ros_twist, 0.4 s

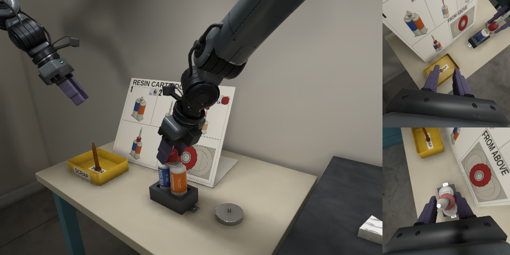R 409 13 942, 5 50 -87, 100 -9 0, 45. L 371 328 1051, 36 -35 -86, -70 -71 0, 34. Base. Camera -12 -398 1234, 73 59 -36, 62 -79 -4

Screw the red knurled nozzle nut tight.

right_twist: {linear: {x: -0.002, y: 0.000, z: 0.000}, angular: {x: -0.01, y: -0.02, z: 1.93}}
right_gripper: {position: 0.045}
left_twist: {linear: {x: 0.000, y: 0.000, z: 0.000}, angular: {x: 0.00, y: 0.00, z: 0.00}}
left_gripper: {position: 0.034}
cmd_vel: {linear: {x: 0.000, y: 0.000}, angular: {z: 0.000}}
